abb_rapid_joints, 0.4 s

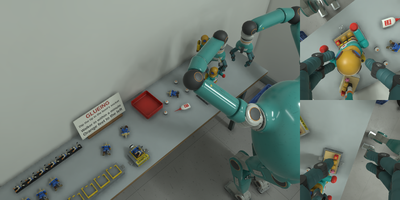R joints 150 51 -81 104 -56 93 59, 397 -13 240, 0 -2 -100, -88 -47 1, 58, tips 0 -38 146, 12 37 146, -12 37 147. L joints 153 71 -94 110 -57 90 130, 438 139 223, 0 0 -100, 48 88 0, 54, tips 0 36 145, 12 -35 146, -12 -35 147. Torso joints 339. Base. Camera -356 1027 1475, 52 -31 -80, -54 -84 -3
T_ROB_R: MoveAbsJ [150.2,50.6,-80.9,104.3,-56.3,93.3,59.0], vmax, fine, tool0;
T_ROB_R: g_MoveTo 57.9;
T_ROB_R: Set_thumb [0.0,-38.2,145.7];
T_ROB_R: Set_index [11.5,36.9,146.4];
T_ROB_R: Set_middle [-11.5,36.8,146.6];
T_ROB_L: MoveAbsJ [153.2,71.0,-94.4,110.4,-57.1,90.2,129.8], vmax, fine, tool0;
T_ROB_L: g_MoveTo 53.8;
T_ROB_L: Set_thumb [0.0,36.1,145.2];
T_ROB_L: Set_index [11.5,-34.8,146.5];
T_ROB_L: Set_middle [-11.5,-34.8,146.6];
Set_torso [338.8];
Set_base [0.0,0.0,0.0];

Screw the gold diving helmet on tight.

T_ROB_R: g_MoveTo 58.4;
T_ROB_R: Set_index [11.5,36.5,146.4];
T_ROB_R: Set_middle [-11.5,36.5,146.9];
T_ROB_L: MoveAbsJ [156.0,71.1,-98.2,110.5,-55.9,88.4,162.4], vmax, fine, tool0;
T_ROB_L: g_MoveTo 45.2;
T_ROB_L: Set_thumb [0.0,29.5,144.7];
T_ROB_L: Set_index [11.5,-29.1,146.0];
T_ROB_L: Set_middle [-11.5,-29.1,146.1];
Set_base [0.1,0.1,0.0];
